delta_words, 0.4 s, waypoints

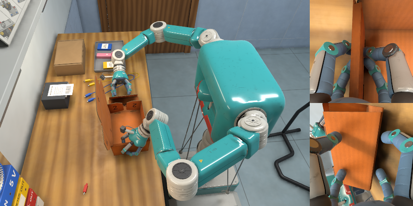R -137 913 850, 14 39 -91, 62 68 39, 77, tips 0 -45 123, 46 0 123, 0 45 123, -47 0 123. L -96 932 551, -60 77 -20, -70 -39 60, 10, tips 0 10 119, 15 0 119, 0 -14 118, -12 0 119. Base. Camera 958, 2 75 66, 100 -3 0

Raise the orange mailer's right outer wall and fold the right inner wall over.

R right 5 up 17 near 13 tipaway 2 tipleft 1 open 1t500500500i500500500m500500500r502500500 L down 5 away 1 tipleft 1 close 10t502490494i484496490m508518488r503495499 B500500500
